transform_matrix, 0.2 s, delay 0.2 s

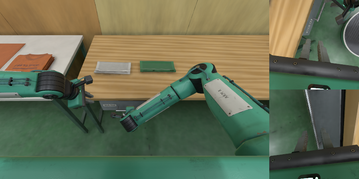R 485 25 734, 64 0 -77, 77 -1 64, 33. L 442 211 958, 33 -25 -91, -93 -21 -28, 19. Base. Head 0 52. Camera 130 2 1435, 61 0 -79, 0 -100 0
right matrix: 0.010 0.767 0.641 0.485 1.000 -0.009 -0.005 0.025 0.002 0.641 -0.767 0.734; gripper: 0.033
left matrix: 0.122 -0.935 0.334 0.442 -0.944 -0.213 -0.252 0.211 0.307 -0.285 -0.908 0.958; gripper: 0.019
base: 0.000 0.000 0.000
head: -0.001 0.907

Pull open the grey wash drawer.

right matrix: 0.007 0.768 0.640 0.489 1.000 -0.002 -0.008 0.029 -0.005 0.640 -0.768 0.728
left matrix: 0.121 -0.935 0.334 0.442 -0.944 -0.213 -0.252 0.211 0.306 -0.285 -0.908 0.958
head: -0.003 0.907
